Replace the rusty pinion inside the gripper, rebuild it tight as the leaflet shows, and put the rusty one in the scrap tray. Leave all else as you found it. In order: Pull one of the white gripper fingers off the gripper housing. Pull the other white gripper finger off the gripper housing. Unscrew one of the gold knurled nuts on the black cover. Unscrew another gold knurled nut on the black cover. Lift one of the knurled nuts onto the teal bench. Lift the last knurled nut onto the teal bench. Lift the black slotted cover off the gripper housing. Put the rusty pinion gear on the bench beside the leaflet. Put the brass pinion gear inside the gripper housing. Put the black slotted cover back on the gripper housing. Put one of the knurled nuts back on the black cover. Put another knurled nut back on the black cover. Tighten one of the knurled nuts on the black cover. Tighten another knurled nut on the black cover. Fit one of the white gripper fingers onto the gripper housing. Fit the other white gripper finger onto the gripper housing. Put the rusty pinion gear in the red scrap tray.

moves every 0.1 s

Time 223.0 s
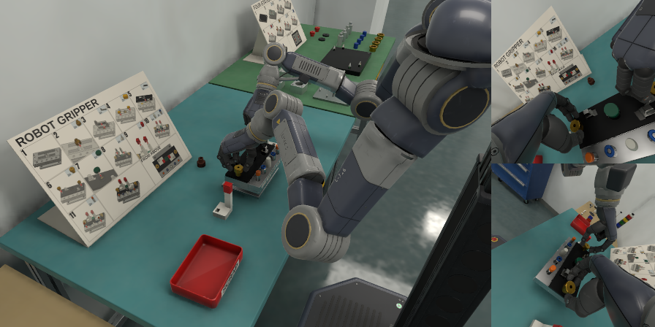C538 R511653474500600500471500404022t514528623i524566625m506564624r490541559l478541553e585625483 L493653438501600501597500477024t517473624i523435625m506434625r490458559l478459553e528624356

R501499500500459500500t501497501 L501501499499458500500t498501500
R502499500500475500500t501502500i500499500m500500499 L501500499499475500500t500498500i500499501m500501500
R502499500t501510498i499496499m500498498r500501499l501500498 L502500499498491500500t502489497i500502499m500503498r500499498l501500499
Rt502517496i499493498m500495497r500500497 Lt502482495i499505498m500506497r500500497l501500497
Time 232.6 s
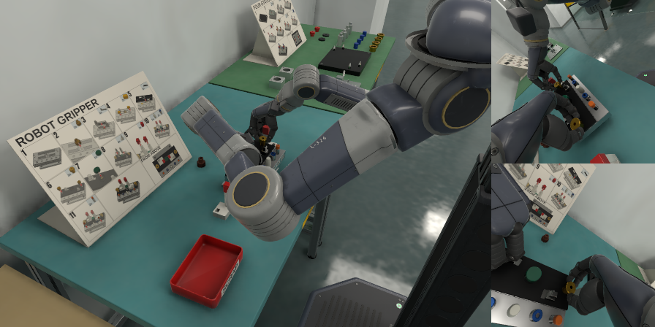C538 R512654474500600500423500564014t508532623i524562625m506561625r490543556l478542551e604634464 L493653438500600500442500419015t520469624i524437625m505439625r490457556l478458551e505599348

L500499500500503500500
Rt514520493m500491496
Rt513517495i498494498m500492497 Lt494482494i499511497m500508497
Rt506508498i499497499m500496499 Lt497492498i500505499m500504499
R499498499t499500500i500501500m499500500 Lt500501500i500499500m500499500
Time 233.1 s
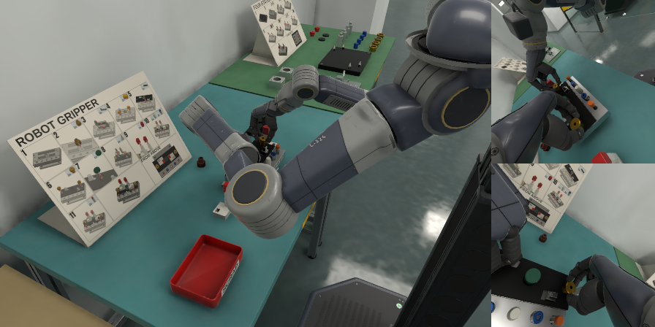C538 R512653474500600500424500565016t509531623i524563625m507562625r490543556l478542551e603634464 L493653438500600500440500420016t520469624i524437625m505439625r490457556l478458551e505599348

R499497499t499499500i500502500m500501500 L500498500t500502500i499498500m500498500
R500496499t500501500i500501500m500500499 Lt499503500i499497500m500497500
R500490499500499501500t502500500i500501500m500501500 L501496500500498500500t499504500i500497500m500497500
R501482500499497501500t502498500i500504500m500504500 L502494500500495499500m500497500e499496497
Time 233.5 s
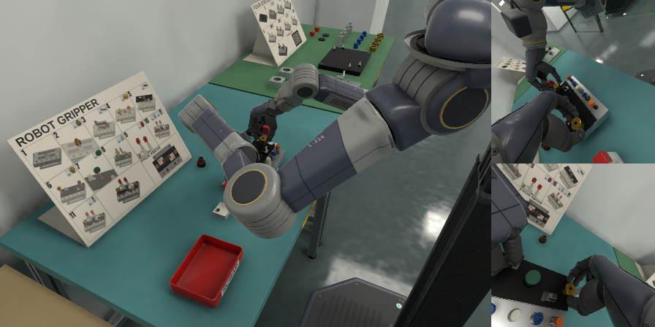C538 R511652473500600500424500565019t507529624i524564625m506563625r490543556l478542551e603634464 L493653438500600500441500420023t520472624i523433626m505435625r490457556l478458551e504599348

R506479509497494502500t505487500i500513500m500513500r500498503l501499504 L502494500500493499500m500497500r500501501l500500501
R511481521495491504500t505485500i500514500m500515500r500499503l500499503 L502494500500493499500t498501500r500502503l501501504
R516490533494490504500t505488500r500498507l501498506 L502494500500492499500t497509500i500491500m501490500r501503504l501503504
R519500542494489504500r500500504l500499503 L501493500500491500500t496512500i500489500m501488500r500502506l500501504
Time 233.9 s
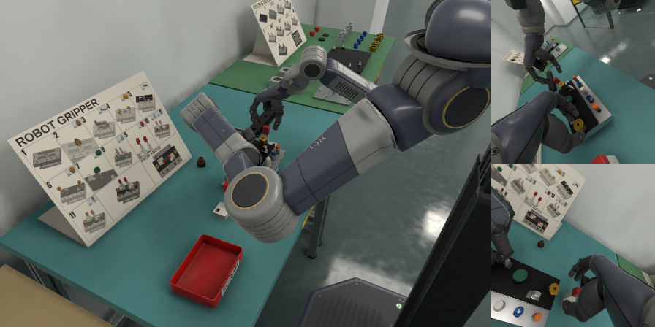C538 R515644481496600493416501555047t513516624i524578625m506578625r490541560l478540554e606634464 L493650438501600500450501413030t518476624i524430626m506431625r490459559l478460554e505598345

R518505539495491504500r500500504 L501492500500488499500r500500504l500500502
R514504530497493503500r500500502l500500502 L501490500500485498500r500500503l501500502
R509502517499496501500r500500502 L501489500501483498500r500500502l501500502
R504501506 L501489499501483499500r500500502e503499488
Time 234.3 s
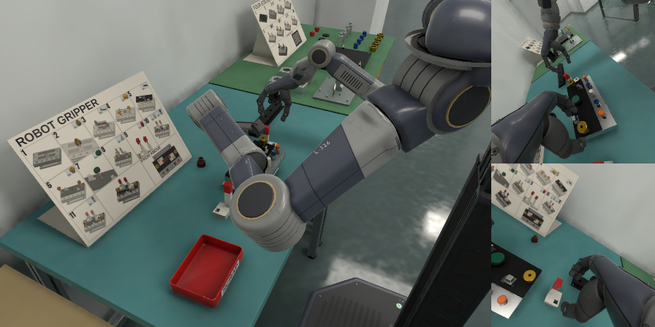C538 R520646495493599487411500545050t514514624i524579625m506579625r490541564l478539558e609634463 L493646438504600501470502405050t515486624i524421626m506421625r490460564l479461557e507599341

R501500500500500500500r500499501l501500502 L500491497500483499500r500500502l500500502e503498488
Rr500499501 L498493496500482499500r500500502e505500489
R501500500 L497496494501482498500e508502488
Rr500500501 L496499492501483498500l500500501
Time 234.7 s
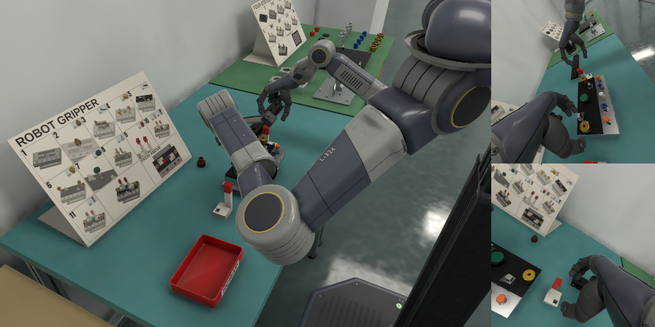C538 R520646495493599487411500545050t514514624i524579625m506579625r490540565l479539560e609634463 L492643436505600503497503400050t515486624i524421626m506421625r490460566l478461559e510599335

L496501490500483499500
L495502490500482499500
L495501490500482498500
L495501490500483498500
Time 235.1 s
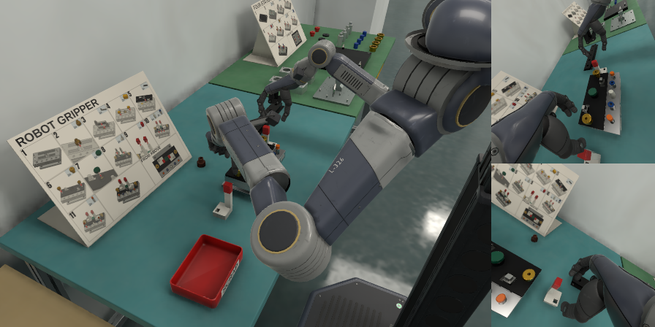C538 R521646495493599487411500545050t514514624i524579625m506579625r490541566l479539560e609634463 L490644432507600505524503403050t515486624i524421626m506421625r490460566l478461559e515601330

R501499500 L495501490500483499500
L496501490501483499500e510506493
L496501490501482498500
L495501490500482498500
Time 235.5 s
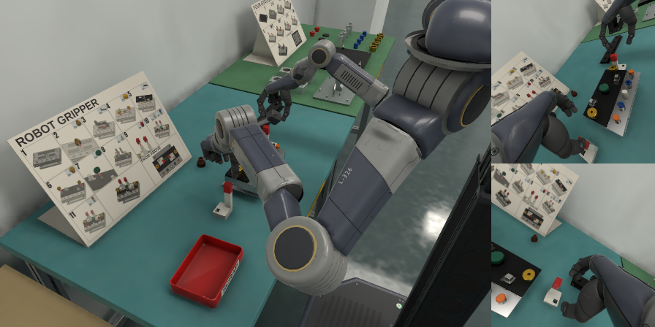C538 R520646495493599487411500545050t514514624i524579625m506579625r490541566l479539560e609635463 L487645428508599508549504413050t515486624i524421626m506421625r490460566l478461559e520605327

L495501490500483499500
L495502490500483499500
L496502490500482498500
L496501490500482498500
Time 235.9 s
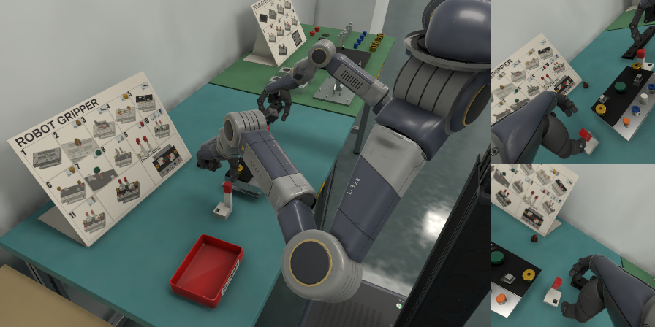C538 R520646495493599487411500545050t514514624i524579625m506579625r490541566l479539560e609635463 L485645423508599511571502429050t515486624i524421626m506421625r490460566l478461559e526610326

L495501490500483499500
L495501490500483499500e508508503
L497501492500485499500
L498501494500489499500
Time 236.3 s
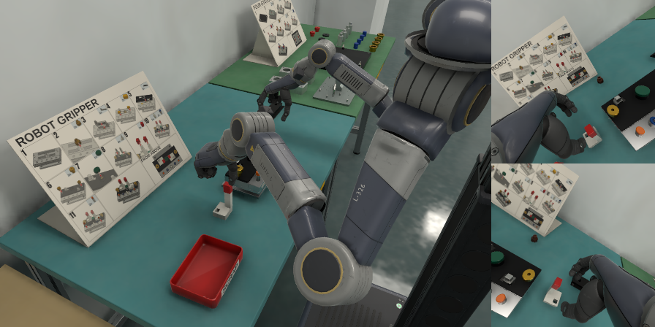C538 R520646495493599487411500545050t514514624i524579625m506579625r490541566l479539560e609635463 L482646419507599513586501450050t515486624i524421626m506421625r490460566l478461559e530614328

L499500496500493499500
hold
hold
hold
hold
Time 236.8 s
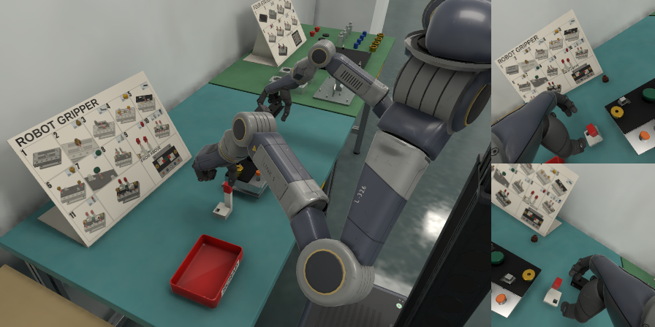C538 R520646495493599487411500545050t514514624i524579625m506579625r490541566l479539560e609635463 L482646418507599514589500455050t515486624i524421626m506421625r490460566l478461559e531615328

R499513500500497500500 L501513499499499500500
R497528500500494500500 L501528498499498501500
R498539500 L502539499e517510501
R499543500500499500500 L502543500500499500500e515509502
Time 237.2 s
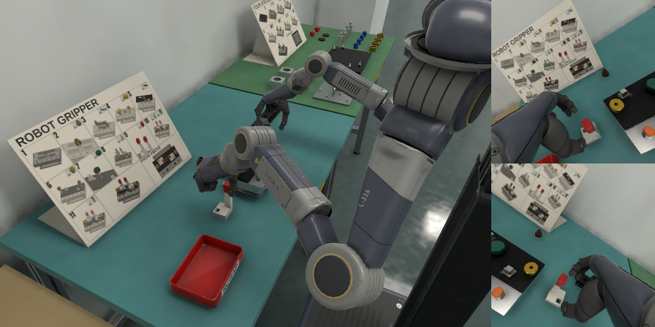C538 R519657495494599486409500540050t514514624i524579625m506579625r490541566l479539560e612635461 L482657418506599513590500457050t515486624i524421626m506421625r490460566l478461559e536618329

R501540500 L501539500
R501532500 L501531500
R501524500 L501524499
R501518500 L501518499
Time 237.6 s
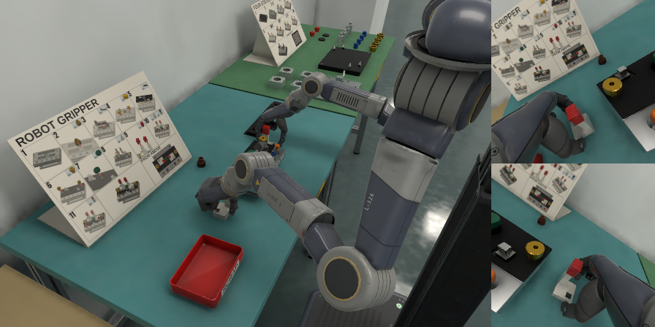C538 R519672495494599486408500540050t514514624i524579625m506579625r490541566l479539560e615635459 L482672418506599513590500457050t515486624i524421626m506421625r490460566l478461559e541621331

R501510500 L502509500
L501502500
Rt501500501
Rt501504501i499496501m500497501 Lt500496500i500504499m500504500
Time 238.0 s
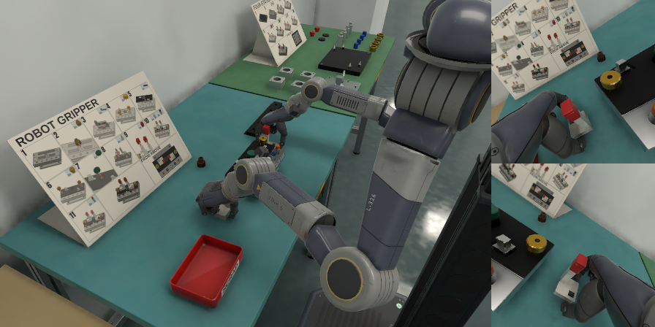C538 R519674495494599486408500540050t514514624i524579625m506579625r490541566l479539560e615635458 L482674418506599513590500457050t515486624i524421626m506421625r490460566l478461559e542622331

Rt501505500i499495500m500496500 Lt500495500i500505499
Rt500505500i500495500m500496501 Lt500495500i500505500m500504500
R502501499t500505500i500494500m500495500 Lt500496500i500504500m500504500
Rm500496500 Lt500496500i500504500m500504500
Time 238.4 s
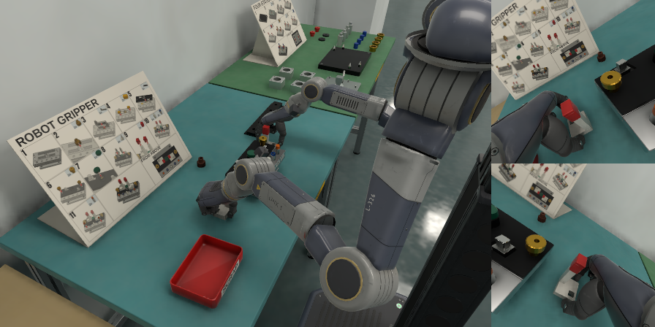C538 R519674495493599487409499540040t515519624i524573625m506576625r490541566l479539560e615635458 L482674418506599513590500457041t515481624i524427625m507424625r490460566l478461559e542622331

Rt500504500i500495500m500495500 Li500504500m500504500
Rt500499500i500499500m500496501 Lt500496500i500504500m500504500
Rt500499500m500496501 Lt500501500i500499500m500504500
Rm500495500 Lm500504501
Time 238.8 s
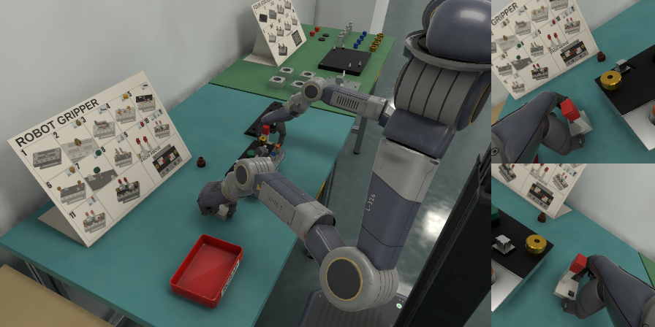C538 R519674495493599487409499540037t515519625i524571626m507571626r490541566l479539560e615635458 L482674418506599513590500457037t515480624i524428625m507428625r490460566l478461559e542622331

Rm500494500 Lt500495499i500502500m500501500
Rt500503500i500498500m500499500 Lt501484497i499507499m499504499r500500498l501500498
Rt501513498i499494499m499496499r500500499l500500499 Lt502476494i499512498m499508497r500500497
Rt501522495i499490497m499492497r500500497l500500497 Lt502476493i499512497m499510496l501500497
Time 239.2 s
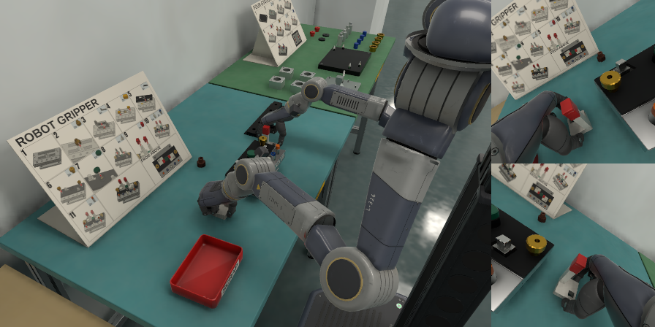C538 R519674495493599487409499540034t515521625i523570626m506570625r490541566l478539559e615635458 L482674418506599513590500457033t515477624i524429625m506429625r490460564l479461557e542622331

Rt502526493i499488497m499489496l501500497 Lt502477494i499513497m500511497r500500497
Ri499488497r500500497 Lr500500497l500500498
R502499500t502525493i499487497m500488496r500500497l501501498 L501498500r500500497l500500498
R502489500l501500498 L501486500r500500497l500499498
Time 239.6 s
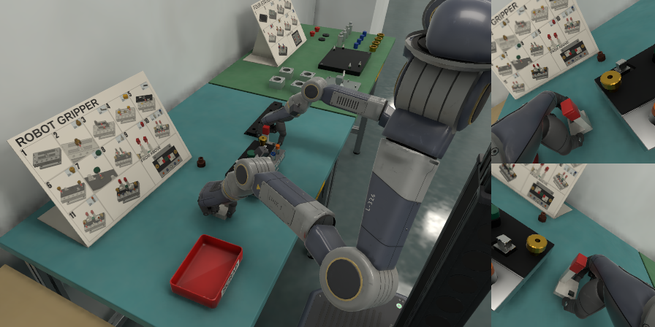C538 R519674495494599486408500540032t515522624i524569625m506570625r490540562l479540556e615635458 L482674418506599513590500457033t515477624i524430625m507429625r490460561l479460555e541622331

R501476500r500500497l500500498 L501472500
R500463500t501518496i498490498m499491498l500500498 L501460500r500499497l500499498e486491495
R501457499r500501497l500500498 L501453501e482489496
R501456499t502520495i498489497m499490497l500501498 L503451503e480489500
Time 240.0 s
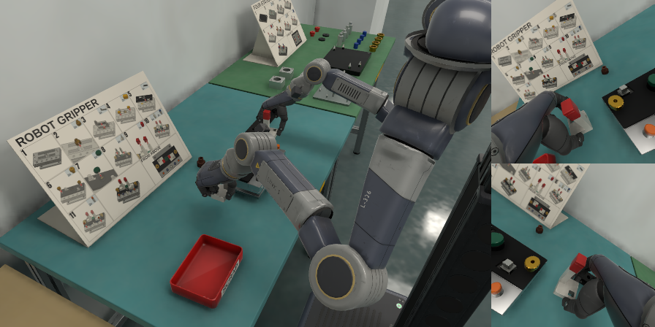C538 R519658495494599487409500541032t515522625i523569626m506570626r490541559l479540553e613635460 L482656418506599513590500457032t515477624i524430625m507429625r490459558l479459553e537619329

R501458500t502523494i499488497m500489496r500501498l500501498 L506455509r500499498l500499498e477490506
R501466500t502525493i499487496m500488496r500501498 L511469523500501500500e475495517
R501476500l500501499 L517484537e476499528
R501488501r500501499l500501499 L520494543500501500500r499498499e478500534
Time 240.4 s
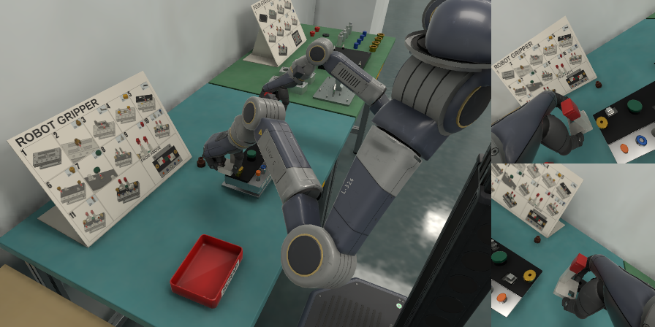C538 R519645495494599487409500540032t515522624i524569625m507569625r490542557l478541551e607634464 L487644430506599513590500456032t515477624i524430625m507429625r490458556l478458551e526616336

R501496501r499501499 L520499543500502500500e481500535
L519502539e485500533
L516504532
L510511519
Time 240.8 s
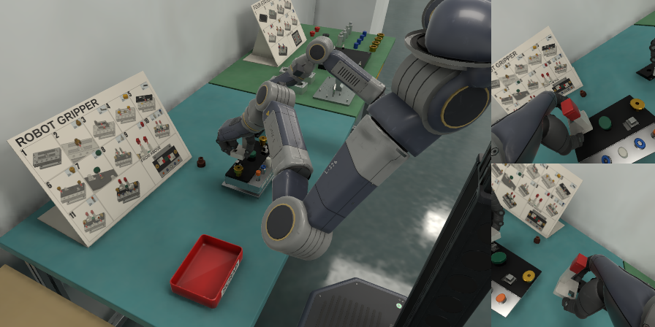C538 R519644495494599486409500540032t515522624i524569625m507569625r489543556l478542551e607634465 L494646446507599512589500455032t515477624i524430625m507429625r490457556l478458551e520616350

L504516506
L501511500
hold
hold
hold
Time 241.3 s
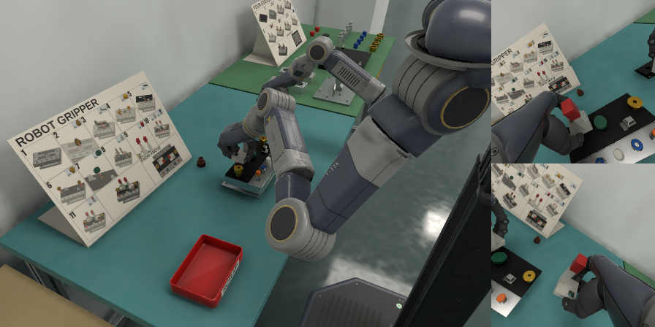C538 R519645495494599486409500540032t515522624i524569625m507569625r489543556l478542551e607634465 L494650447507599513589500455032t515477624i524430625m507429625r490457556l478458551e521618351

hold
L502501499501499501500
R501499499 L503503498
L503504498501499500500
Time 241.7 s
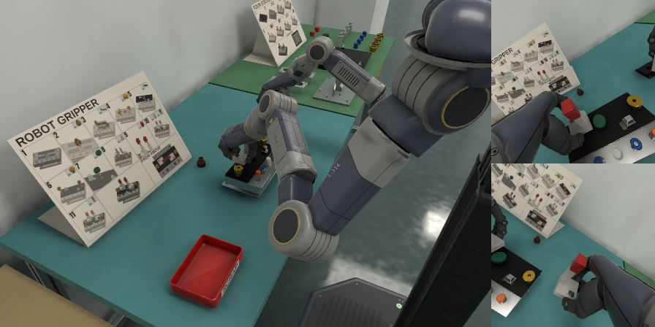C538 R519644495494599486409500540032t515522624i524569625m507569625r489543556l478542551e607634465 L495651446506599514590501456032t515477624i524430625m507429625r490457556l478458551e523619351

L501504499
L501505499
L501505499
L501505499
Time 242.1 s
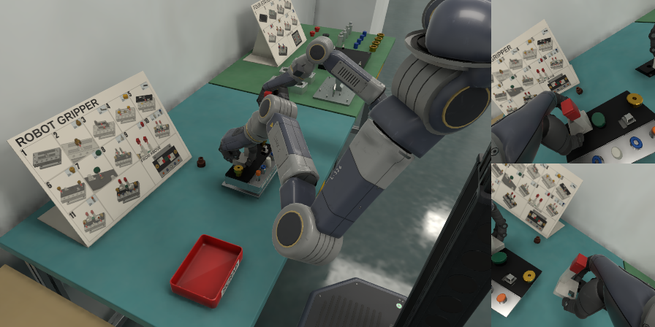C538 R519645495494599486409500540032t515522624i524569625m507569625r489543556l478542551e607634465 L495653446506599514590501456032t515477624i524430625m507429625r490457556l478458551e524620350

L501505500
L501505500
L501505499
L501506499e499499499
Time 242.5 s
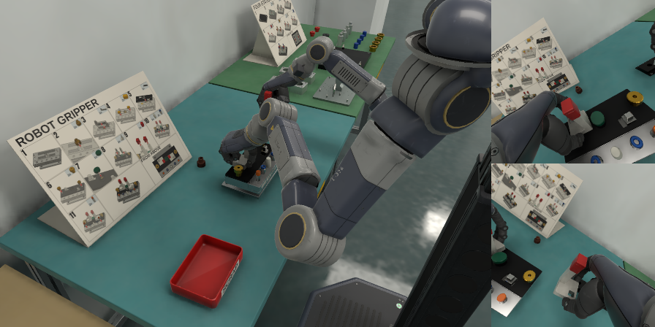C538 R519644495494599486409500540032t515522624i524569625m507569625r489543556l478542551e607634465 L495655446506599515590501456032t515477624i524430625m507429625r490457556l478458551e525621350

L501508499
L501509500
L501510500499500500500
L500500500
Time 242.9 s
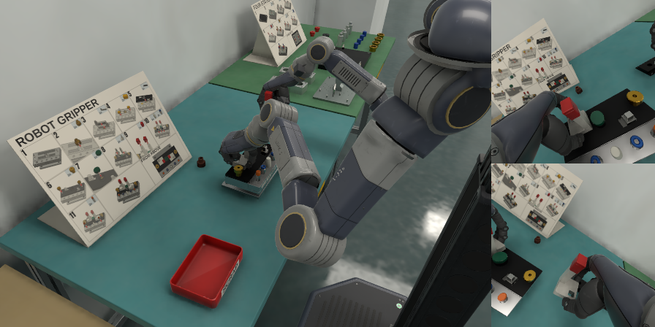C538 R520644495494599486408500540032t515522624i524569625m507569625r489543556l478542551e607634465 L495655446505599515590502456032t515477624i524430625m507429624r490457556l478458551e525620350

hold
L500501500
hold
hold
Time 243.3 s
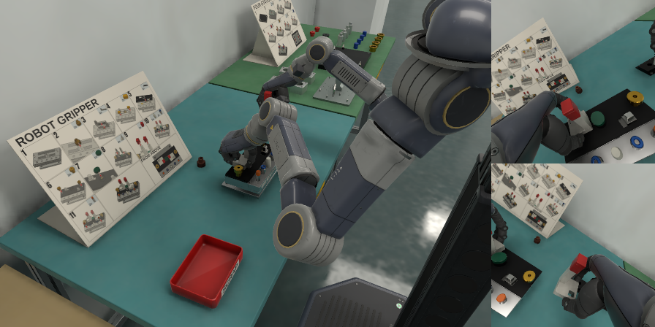C538 R519644495494599486409500540032t515522624i524569625m507569625r489543556l478542551e607634465 L495655446506599514590501456032t515478624i524430625m507430625r490457556l478458551e524620350

hold
L501499499
L501498499
hold
L501498499
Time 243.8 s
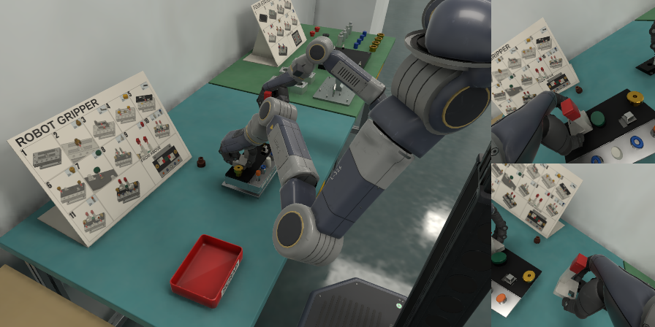C538 R519645495494599486409500540032t515522624i524569625m507569625r489543556l478542551e607634465 L495655446506599514590501456033t515478624i524430625m507430625r490457556l478458551e524620350

hold
hold
L501500500t501481495i499509498m499507497
L501501500t500494499i500503499m500503499
Lt500501500i500499500m500499500
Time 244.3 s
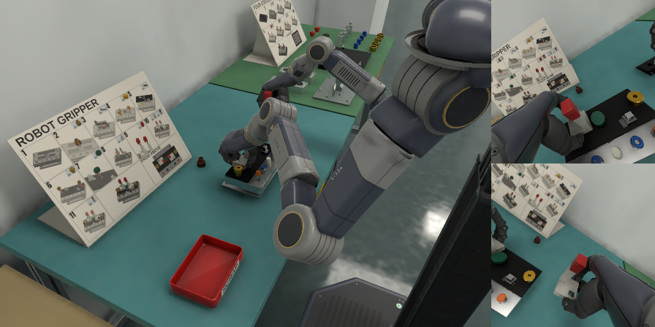C538 R519644495494599486409500540032t515522624i524569625m507569625r489543556l478542551e607634465 L495655446505599514590501456034t515478624i524430625m507429625r490457556l478458551e525620350

Lt500502500i500498500m500498500
Lt500503500i500497500m500497500
L501498499t500504500i500496500m500496500
L500489498t500506500i500493500m500494500r500502504l500502504
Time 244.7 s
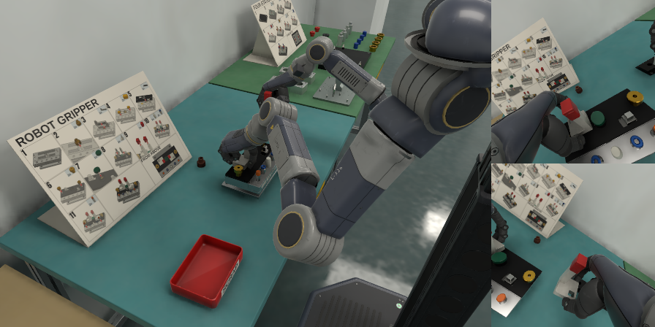C538 R519645495494599486409500540032t515522624i524569625m507569625r489543556l478542551e607634465 L495654446506599514590501456042t515482624i524426625m507425625r490457556l478458551e525620350

L498478495t500495500i499504500m500504500r500503511l501503509
L494470490500502500500t500489500i499509500m500511500e487489494
L490468484499506501500t500488500i500511500r500501506
L485479480498511502500t500493499i500502499m500502499r500500501l500500501
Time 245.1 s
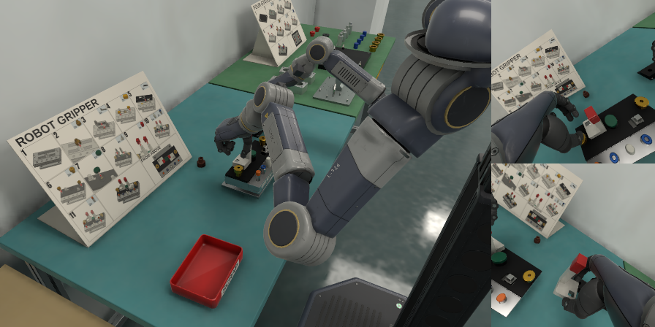C538 R519645495494599486409500540032t515522624i524569625m507569625r489543556l478542551e607634465 L491642441505599513587502451024t515473624i524433625m507434625r490460566l479461560e520616347

L482492479497514502500t500499500i500503500m500502500
L480498479497516502500t500496499i500503500m500503500
R500499497 L480499479497517503500t501488497i499508499m499508499r500500497l501499498
R496499485500501500500 L481499478497516503500t500498500i500501500m500501500r501500500l501500500e495482477
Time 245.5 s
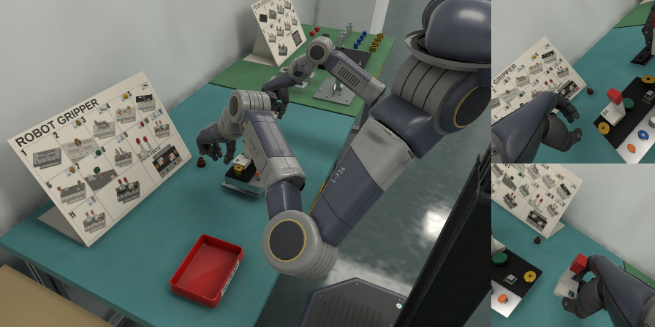C538 R519644494494599486409500541032t515522624i524569625m507569625r489543556l478542551e607634465 L482641431504600507572502431012t516465622i523438625m506438624r490460564l479461558e519610337

R491500470500502500500 L481499478497516503500t500503501r500500501l500500501
R487500458500503500500 L481499478497516503500
R485499451500504501500 L482499479497516502500
R485500452500504501500 L485499483497513502500
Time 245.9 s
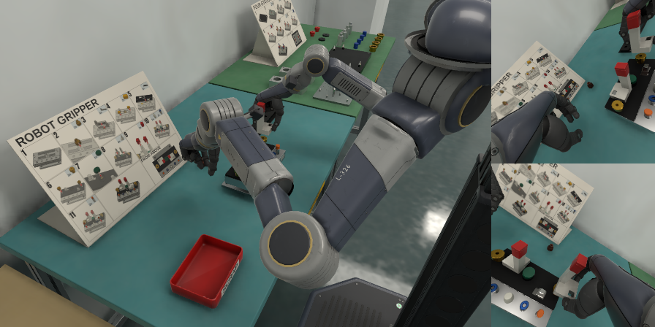C538 R513644475493599487411500545032t515522624i524569625m507569625r489543556l478542551e607634463 L473641422501600501554501416020t515470624i524436625m507436625r490460566l478461560e517603328

R487503459500503500500 L489499488498509502500
R493510475 L495499494499505501500
R498516491
R501512499
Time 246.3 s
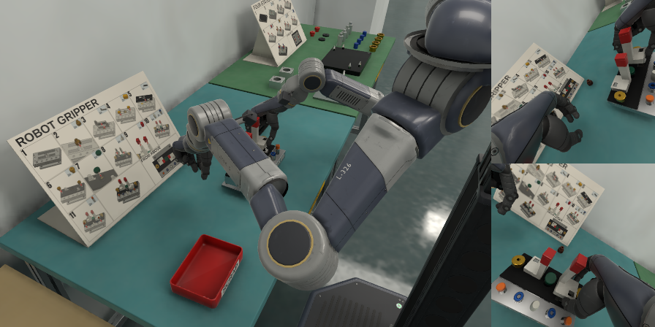C538 R510650465493599487412500547032t515522624i524569625m507569625r489543556l478542551e606634463 L471641419500600500548500412020t515471624i524436625m507436625r490460566l478461560e516600327

R502504500500500501500
hold
Rt501518496i499491498m499491497
hold
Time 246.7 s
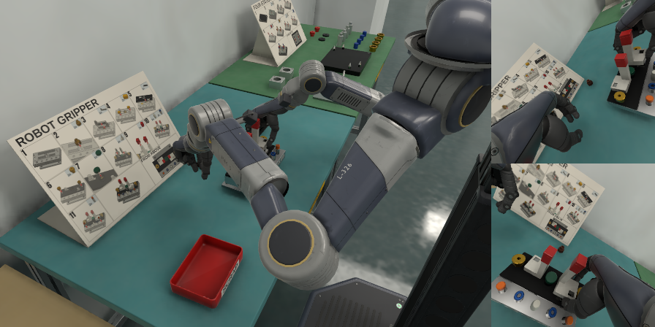C538 R510650465493599487412499547032t515521625i524569625m506569625r489543556l478542551e607634463 L471641419500600500548500412020t515471624i524436625m507436625r490460566l478461560e516601327

R501501501
R502502501
R502504501
R501504500
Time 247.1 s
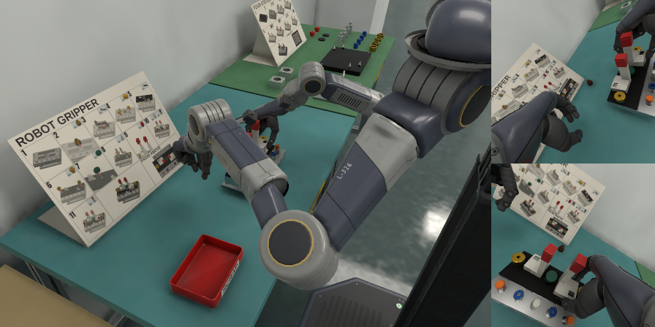C538 R510652466493599487412500547033t515521625i524569626m506569625r489543556l478542551e608635462 L471641419500600500548500412020t515471624i524436625m507436625r490460566l478461560e516601327

R501504500
R501505500
R501505500
R502505501
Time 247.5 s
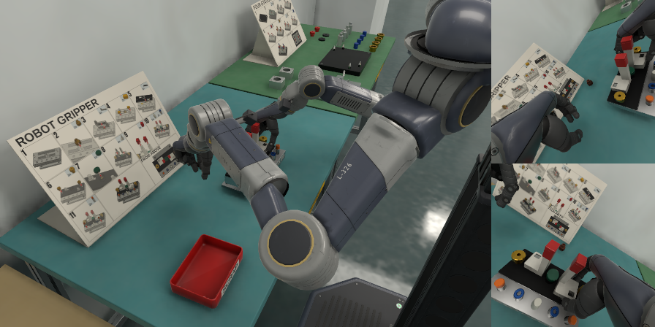C538 R510654465493599487412500547033t515521625i524569626m506569625r489543556l478542551e609635462 L471641419500600500548500412020t515471624i524436625m507436625r490460566l478461560e516601327

R502505500
R501505500
R501506500t501519495r500501500
R501508500t501522494i499489497
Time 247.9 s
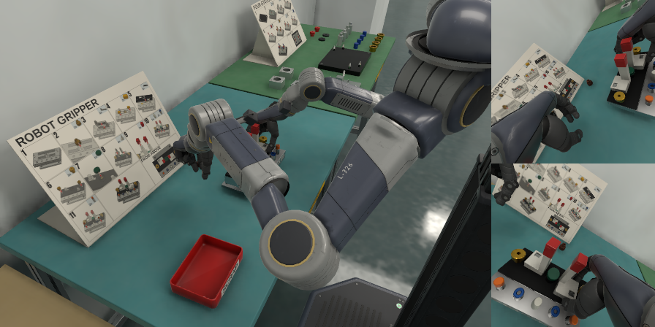C538 R510655465492599487412499547032t515521624i524569625m506569625r490543556l478542551e610635462 L471641419500600500548500412020t515471624i524436625m507436625r490460566l478461560e516600327

R502510500t502524493i499488497m500489496
R502510500t502526493i498487497
R501500500500500500500i498488497
R501499500500500499500
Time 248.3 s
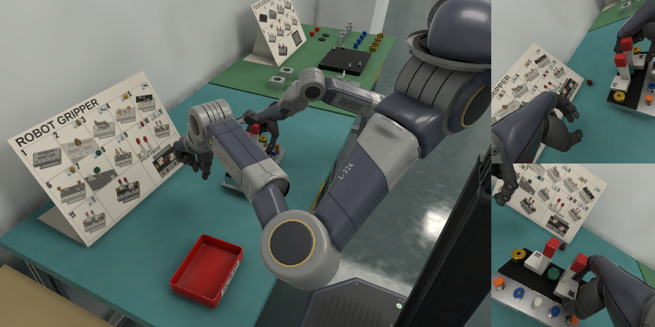C538 R510655465492599487412499547032t515521624i523569625m506569625r490543556l478542551e610635462 L471641419500600500548500412020t515471624i524436625m507436625r490460566l478461560e516601327

hold
hold
hold
hold
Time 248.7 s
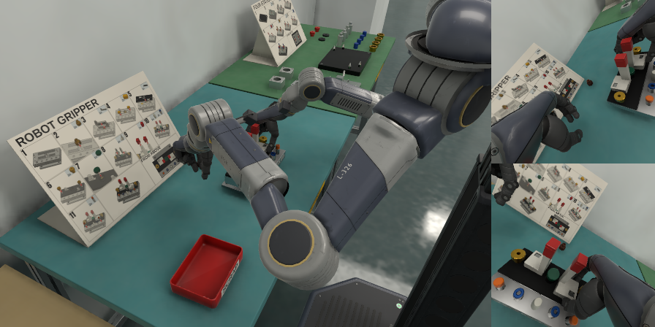C538 R510655465492599487412499547032t515521624i523568625m506569625r490543556l478542551e610635462 L471641419500600500548500412020t515471624i524436625m507436625r490460566l478461560e516601327

R502499500
R502498500
R501498500t501522494i499489497m500490497
Rt501518496i499491498m500492498
hold
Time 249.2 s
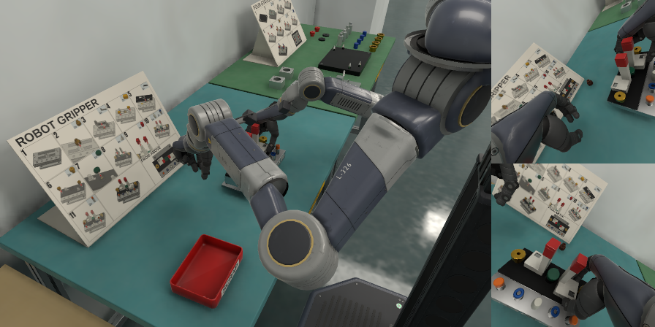C538 R510655465492599487412499547033t515521624i523569626m507569625r490543556l478542551e610635462 L471641419500600500548500412020t515471624i524436625m507436625r490460566l478461560e516601327

hold
Rt501520496m499491497
Rt501516497i499492498m500493498
R501500500t500505499i500497499m500498499
R501501500t500499500i500501500m500501500
Rt500498500i500502500m500502500
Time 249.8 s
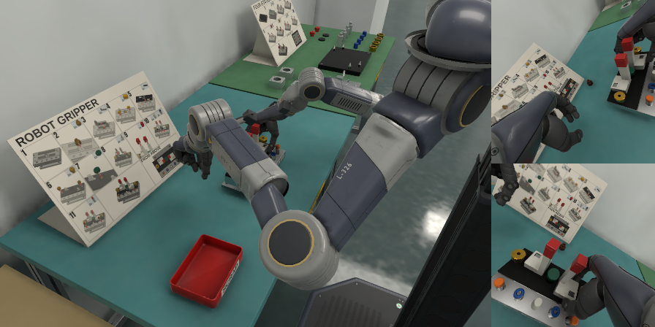C538 R510655465492599487412499547036t514519625i523570626m507570625r490543556l478542551e610635462 L471641419500600500548500412020t515471624i524436625m507436625r490460566l478461560e516601327

Rt500497500i500504500m500503500
Rt500496500i500504500m500504500
R502498501t500494500i500509500m500508500r500498503l501498502 L501500502
R502490502t501496500i500507500r500499503l500499503 L500501513500498500500
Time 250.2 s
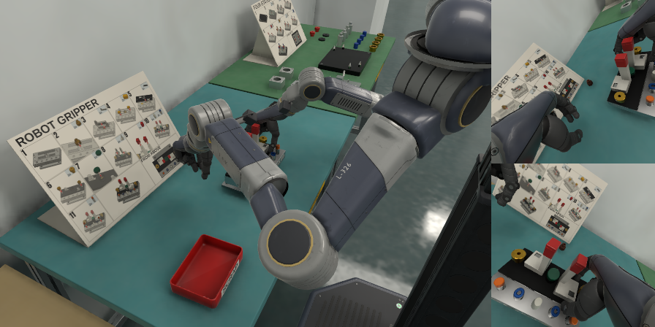C538 R510654465492599487412499547047t514514625i523577626m507577626r490542558l478541552e610635462 L471641420500600500549500413020t515471624i524436625m507436625r490460566l478461560e516601327

R503480504t501499500r500498506l501498506 L498501527500496500500
R506471509i500501500r500499504 L497503539500495500500
R510467516500500499500r500500502l500500502 L495504545500494501500
R517472525501499499500r500500502l500500502 L495503547500493501500e481496541
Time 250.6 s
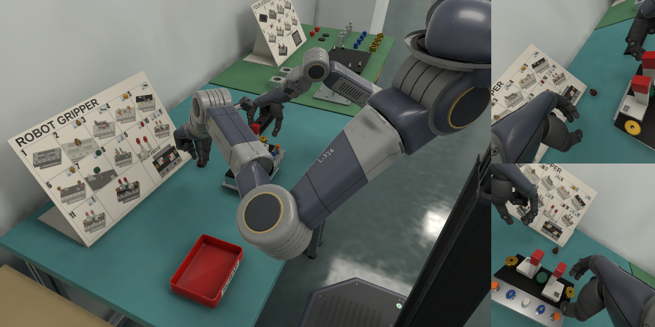C538 R513642471493599488412499547050t515514625i524579626m507580625r490541562l478540557e606634463 L469643437500600500556500417020t515471624i524436625m507436625r490460566l478461560e509601340

R524479532501499499500r500500502 L495503547500493501500e482494543
R528484536501499499500 L496503547500493501500e486494545
R528486536502499499500r500500502l501500501 L496503547501493501500e490494546
R527487536l501500501 L496505547501493500500e493493547
